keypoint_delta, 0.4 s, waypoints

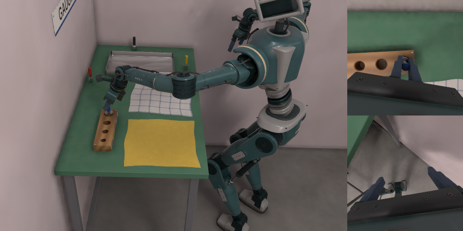R 401 931 1909, -21 96 16, 62 0 78, 110. L -251 963 1319, -41 91 11, 25 0 97, 16. Base. Camera 1037, 3 60 80, 100 -5 0

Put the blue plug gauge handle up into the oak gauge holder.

R500500501 L500502500506499522494499479 B500500500
